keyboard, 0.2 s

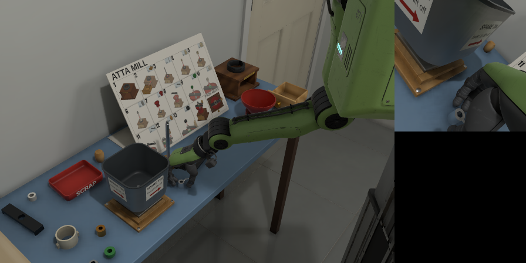R -31 840 849, 0 100 0, -96 0 29, 29, tips 15 25 124, 24 69 126, 7 69 126, -10 40 66. Base. Camera 861, 1 61 79, 100 -2 0

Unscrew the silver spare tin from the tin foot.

> r4 z3 thumb 0 -4 0 index 0 3 0 middle 0 3 0
